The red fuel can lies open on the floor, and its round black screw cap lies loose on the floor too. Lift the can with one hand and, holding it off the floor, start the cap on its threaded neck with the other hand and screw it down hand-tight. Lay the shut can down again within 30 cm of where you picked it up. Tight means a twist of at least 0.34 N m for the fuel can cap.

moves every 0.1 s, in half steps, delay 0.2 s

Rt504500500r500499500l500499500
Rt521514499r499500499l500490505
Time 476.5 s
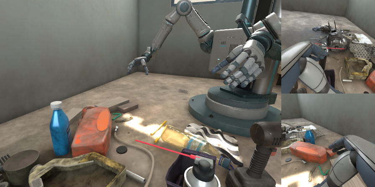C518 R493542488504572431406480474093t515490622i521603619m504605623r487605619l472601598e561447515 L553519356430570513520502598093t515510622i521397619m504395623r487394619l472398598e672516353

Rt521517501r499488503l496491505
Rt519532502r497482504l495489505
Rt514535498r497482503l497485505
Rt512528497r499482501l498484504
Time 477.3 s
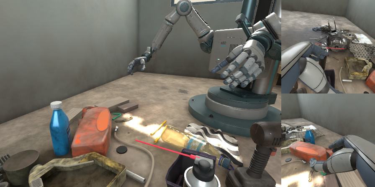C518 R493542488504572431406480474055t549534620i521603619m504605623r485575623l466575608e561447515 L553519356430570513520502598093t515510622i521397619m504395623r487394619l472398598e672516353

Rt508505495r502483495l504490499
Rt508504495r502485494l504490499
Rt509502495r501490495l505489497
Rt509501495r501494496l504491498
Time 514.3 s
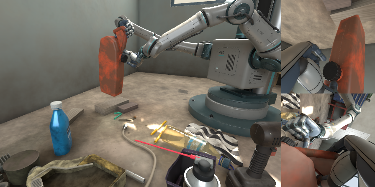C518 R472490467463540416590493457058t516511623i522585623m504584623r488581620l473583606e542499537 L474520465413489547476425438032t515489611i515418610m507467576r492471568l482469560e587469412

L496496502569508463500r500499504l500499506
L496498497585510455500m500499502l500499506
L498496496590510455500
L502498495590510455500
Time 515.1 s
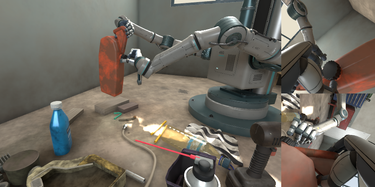C518 R472490467463540416590493457058t516511623i522585623m504584623r488581620l473583606e542499537 L474520465413490548451518414033t515488611i515417611m507464586r492469578l482468570e577489401

L502500495590510455500
L501500497590510455500
L499500498588510456500
L498500501586510457500e499544498
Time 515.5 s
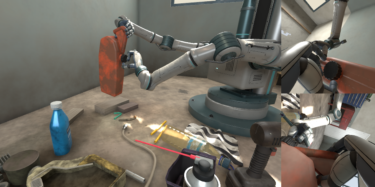C518 R472490467463540416590493457058t516511623i522585623m504584623r488581620l473583606e542499537 L475520465413490548467585458033t515488611i515417611m507464586r492469578l482468570e575503399

L496500502588508456500
L496500502587508454500
L497500504580510458500
L498500501550506475500
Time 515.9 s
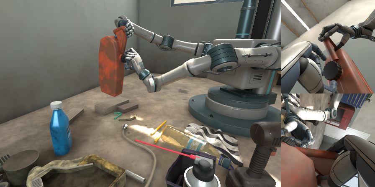C518 R472490467463540416590493457058t516511623i522585623m504584623r488581620l473583606e542499537 L474520465413490547500598522033t515488611i515417611m507464586r492469578l482468570e574512399

hold
hold
hold
L498502505t501495495i501505494
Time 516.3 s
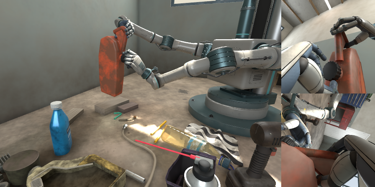C518 R472490467463540416590493457058t516511623i522585623m504584623r488581620l473583606e542499537 L474520465413489547516585549033t515488611i515417611m507464586r492469578l482468570e574515400

L496502509
L496502506500500500500t501495496i501504495
Lt501495497i501504498
Rt496541487 Lt501496498i501504499
Lt501496498i501505500
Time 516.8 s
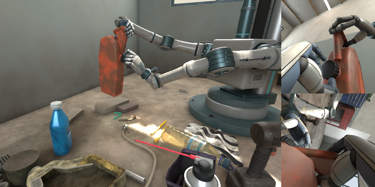C518 R472490467463540416590493457058t516511623i522585623m504584623r488581620l473583606e542499537 L473521466413489547516586549025t516483607i516422606m507464586r492469578l482468570e574515401

Lt500496500i500505499
L500500500495500503500t501487497i502514495m500501497r500501496l501500498
L500498500462496519500t502478493i504522489m500502496l501501496
L500498500430492535500t502475491i504523488m500502496r500501496
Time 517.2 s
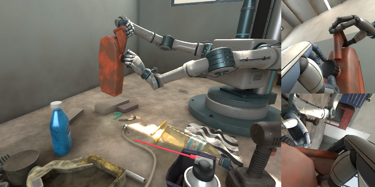C518 R472490467463540416590493457058t516511623i522585623m504584623r488581620l473583606e542499537 L473521466413489547516586549021t517480605i517424606m507464586r492469578l482468570e574515401

L500496500415490545500t502475489i504523489m500502496r500501496l501501496e498480501
Rr500496499 L501496502411490546500t502475488m500502496r500501496l501500496
L501496502411490546500i505523488m500501496r500501496
L501496502413490546500m500501496r500501496l501500496
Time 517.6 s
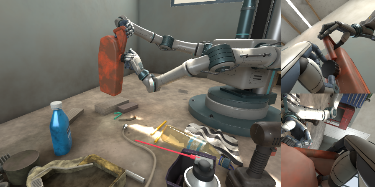C518 R472490467463540416590493457058t515511623i522585623m504584623r488581620l473583606e542499537 L473521466413490547498598518017t517478607i517427604m507466582r492470575l483469566e573512401

Rt498541487r501498500 L499498503411490546500m500501496r500501496l501500496
L499500503412490544500m500501496r500501496
L500500504412490544500t503476488m500501496r500501496l500500497e511442499
Rr500495500 L502502504412490544500i495523486m500500496r500500496
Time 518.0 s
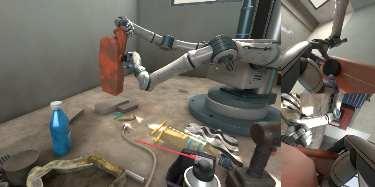C518 R472490468463541417590493457058t515511623i522585623m504584623r487581620l473583606e542499537 L473520466413489548462576448015t517478607i527427605m507468577r492471570l484469560e574504402

L502504504412488544500
L503502505413488546500t506476488m500499498r500500497
Rt499541487r501498500 L501502506413490546500i505523488m500499498r500500497
L502504504412490544500
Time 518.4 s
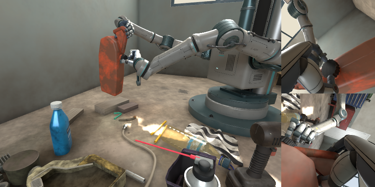C518 R472490467463541416590494457058t515511623i522585623m504584624r488581620l473583606e542499537 L473520466413490548451521415015t516478607i519426605m507468572r492472566l483469557e577490403

L502506504412490544500
Rr500496500 L501508502412490544500e532440547
L502510504412488544500
L502510504412488544500
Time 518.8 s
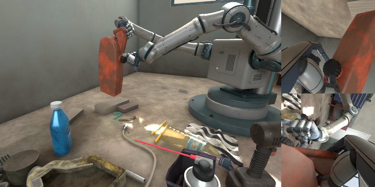C518 R472491467463541417590494457058t516511623i522585623m505584624r488581620l473583606e542499537 L473520467413489548464450422016t519478607i524428605m507467570r492472565l483469557e583473410

Rr500498500 L502512504414488543500
L502512504414490543500
L503512505416490542500t504473486i497522487e496506478
L502510504420490542500e483518466
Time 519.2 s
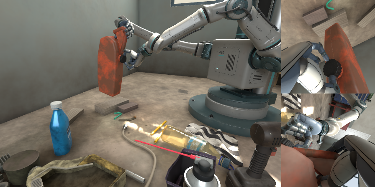C518 R472490467463540416590494457058t516511623i523585623m505584624r488581620l473583606e542499537 L473520466413489548500403477016t519479608i525429605m507467570r492472564l483469557e591463422

L501508502420490542500e480520496
L501504506419490545500t501473486i501521488e475528508
L500506504446494531500e476528501
L500506504479498512500
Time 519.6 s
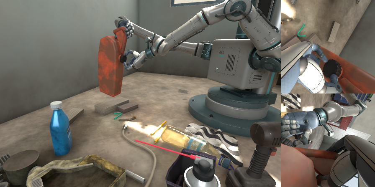C518 R472490467462540416590494457058t516511623i523585623m505584624r488581620l473583606e542499537 L473520466413490548531413539017t522480608i519429605m507467570r492472564l483469557e590465421

hold
hold
L499504503485498510500e487518493
L499504503465496520500e479530493
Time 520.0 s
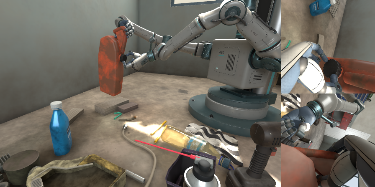C518 R472490467462540417590494456058t516511623i522585623m504584624r488581620l473583606e542499537 L473520467413490548541432561017t522479608i521428605m507467570r492472564l483469557e587467421

L499504503458494523500e474536493
L499502503456496524500e474538493
L498504501454496525500e476542492
L499504503455496527500e475546490
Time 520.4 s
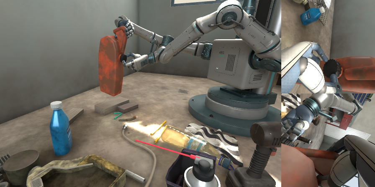C518 R472490467462540417590494456058t516511623i522585623m504584624r487581620l473583606e542499537 L473520467413490547545448573016t522479608i521428605m507467570r492472564l483469557e584472421

L499502503455496527500e478542495
R500498500501500502500 L500498500514502493500t495474486e508486503
hold
hold
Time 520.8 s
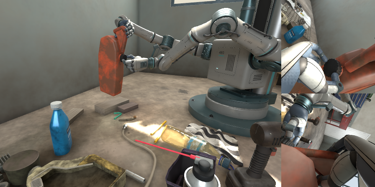C518 R472490468462540417590494456058t516511623i522585623m504584624r487581620l473583606e543499537 L473521466412490547548489587016t526478607i519427605m507467570r492472564l483469557e579480419

hold
L500502500500500500500
L500502500495500503500
L499504503485500510500e489520496
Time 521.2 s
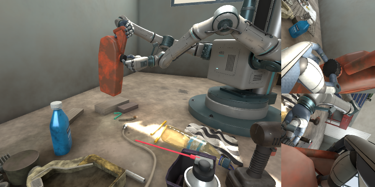C518 R472490468462540417590494456058t516511623i522585623m504584624r487581620l473583606e543499537 L473520467412490547548473583016t521478607i521427605m507467570r492472564l483469557e581476420

L499506503476498514500e486528494
L499506503472498516500e487526502
L500502504470498515500e487526502
L502502504470498515500e487526497
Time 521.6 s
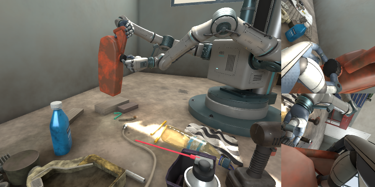C518 R472490468462540417590494456058t516511623i522585623m504584624r487581620l473583606e543499538 L472521466412490547548484586016t524478607i520427605m507467570r492472564l483469557e580479419

L501500502474498515500t493476487
hold
L500502504493500504500
hold
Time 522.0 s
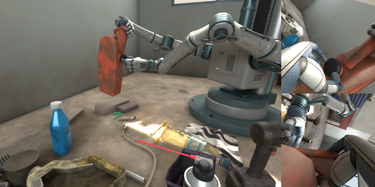C518 R472490468462540417590494456058t516511623i522585623m504584624r487581620l473583606e543499538 L472521466412490547547505588015t526477607i519426606m507467570r492472564l483469557e578484419

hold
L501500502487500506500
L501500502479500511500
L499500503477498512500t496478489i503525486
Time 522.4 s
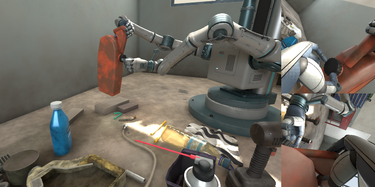C518 R472490468462540417590494456058t515511623i522585623m504584624r487581620l473583606e543499537 L472521467412490547546507588015t523476606i519426606m507467570r492472564l483469557e577484420

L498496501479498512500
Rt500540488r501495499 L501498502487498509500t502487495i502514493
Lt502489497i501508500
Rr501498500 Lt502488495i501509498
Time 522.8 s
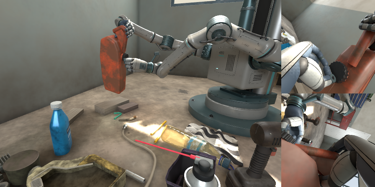C518 R472490468462540417590494456057t515512623i522585623m504583623r487582620l473583606e543499537 L472521467413490548544524586000t518459598i521447595m507467570r492472564l483469557e577485423

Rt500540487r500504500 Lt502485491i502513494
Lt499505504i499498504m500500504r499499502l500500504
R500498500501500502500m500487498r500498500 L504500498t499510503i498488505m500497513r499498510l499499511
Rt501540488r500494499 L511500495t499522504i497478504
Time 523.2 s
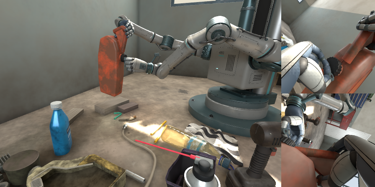C518 R472490468462540417590494456057t515512623i522585623m504583623r488580620l473583606e542499537 L473521467412490547543526586000t518456601i520447599m507467570r492472564l483469557e577486423

L516500492t498529508i496473508m499497511l500499507
Ri499483500r500499500 L517500489t497521507i496474507r500499503
R501498502r500504500 L514502493t498513504i496478506m500499504r500499503l500499502
L507500496i498491503r500499503l500499502
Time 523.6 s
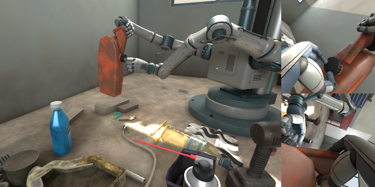C518 R472490467462540417590495456057t516512623i521585623m504582623r488579619l473583606e542499537 L475521466412489547543526586014t517476607i518428606m507464583r491470575l482469566e577484422

Rr500499500 Li500502501m500500501l500499502
Ri499483500m501488498r500494500 Li501507500l500500503
hold
Rt498540488m501487498r500499500
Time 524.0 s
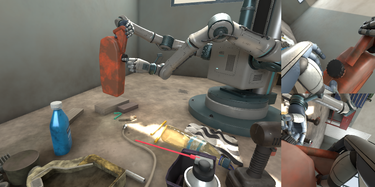C518 R472490468462540417590494456057t517512623i521586623m504583623r488582619l473583606e542499537 L476522465412490547543526586036t515488611i514411612m507464587r491469578l482468568e578483421

Ri499483500r500503500 Li500501500
L501496502
Rt497540488r500499500 L499486503
Ri500483500r500495500 L497480504
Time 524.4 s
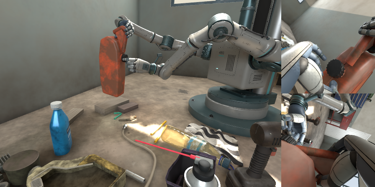C518 R472490468462540417590494456057t517512623i521585623m504582623r488580619l473583606e542499537 L476522465412490547543526586034t515488611i515416612m506464587r491468578l482468570e578483421

L499486503
Rr500501500
Rr500503500
hold
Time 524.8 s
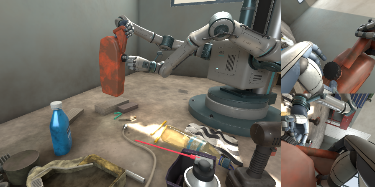C518 R472490468462540417590494456057t517512623i521585623m504582623r487580619l473583606e542499537 L476519465412489547543526586033t515488611i515416612m506464587r491468578l482468571e579482421

Rr500497500
Rr500494500
L500498500507502496500
Ri499483500r500503500 L498498501534504483500e505490475
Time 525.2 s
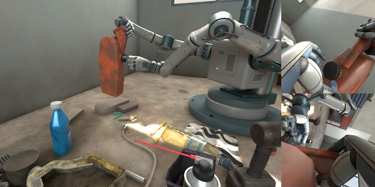C518 R472490468462540417590494456057t516512623i521585623m504582623r487580619l473583606e542499537 L476519465412490547543526586033t515488611i515416612m506464587r491468578l482468571e579482421

L497498504558506469500
L497498504569508463500
Rr500495499 L498496505561508470500e511486459
L499498503536506482500
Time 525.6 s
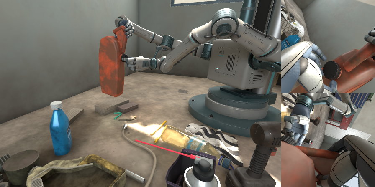C518 R472490468462540417590494456057t516512623i521586623m504582623r487582620l473583606e542499537 L476519466412490547548493588033t515488611i515416612m506464587r491468578l482468571e579480417

L501500502510502493500
Rr501503500
hold
L497500499t501494496i501505493
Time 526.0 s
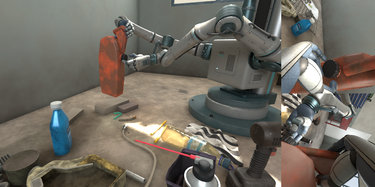C518 R472490468462540417590494456057t516512623i521585623m504582623r487579619l473583606e542499537 L475519466413490547548468582033t515488611i515416612m506464587r491468578l482468571e581478412

Rr500495500 L491498500
L487500500i501505494
L491500500t502495497i501504498
Rt497540488r500503500 Lt501496498i500504500
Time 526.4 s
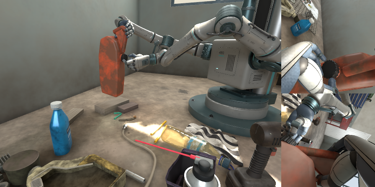C518 R472490468462540417590494456057t516512623i521586623m504582623r488580619l473583606e542499537 L474518466413490547548469582026t515483607i516421606m506464587r491468578l482468571e580478412

Lt501496498i501505500
Lt500499500i500502500
Rr500494500 Lt500496499i501505498m500500498r500501498l501500499
Lt500494499i501507498m500501497r500501496l501500497
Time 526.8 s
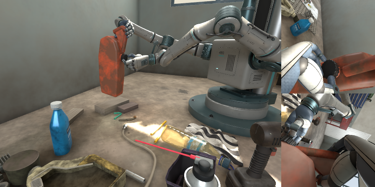C518 R472490468462540417590494456057t516512623i521586623m504583623r488582619l473583606e542499537 L473519466413490547548469582021t517480605i517423606m506464586r491468578l482468571e580479413

L500498500496500502500t500493498m500501496
Rr500503500 L500498500486498507500t501492498i501508498m500501496r500501496l501500497
L500500500478498513500m500501497r500501496
L500500500472498516500t500491497i501509497m500501497r500501496l501500498e493512517
